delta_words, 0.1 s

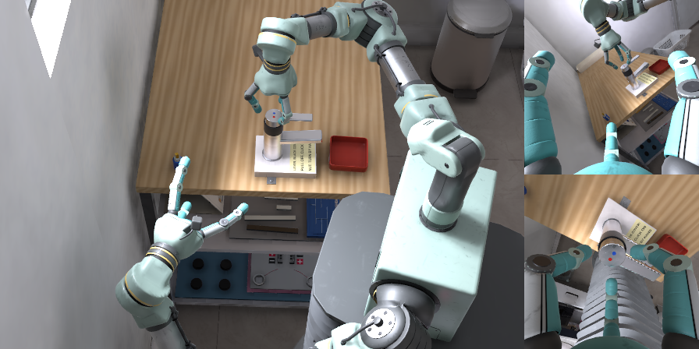R 48 1332 1122, -1 100 1, 100 1 -3, 56, tips 0 -37 146, 31 18 147, -31 18 147. L -95 1200 793, 41 7 91, 91 2 -42, 142, tips 0 82 147, 71 -41 147, -71 -41 147. Base. Camera 1535, 1 82 57, 100 -1 0

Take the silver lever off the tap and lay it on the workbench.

R down 23 tipaway 0 close 7t500504499i496498499m504497499 L right 0 tipaway 0 B500500500
